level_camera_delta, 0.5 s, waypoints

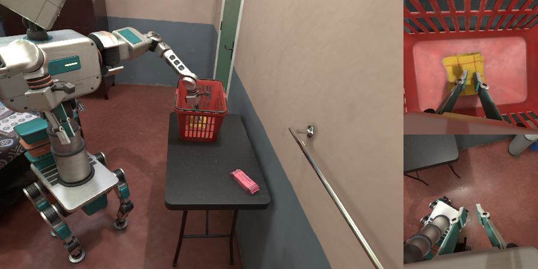R -410 527 673, 20 98 -4, 6 -6 -100, 30. L 50 853 1357, 26 96 -7, -25 0 -97, 19. Camera 896, 5 58 81, 100 -9 0

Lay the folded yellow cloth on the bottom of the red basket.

R500500500 L505516499
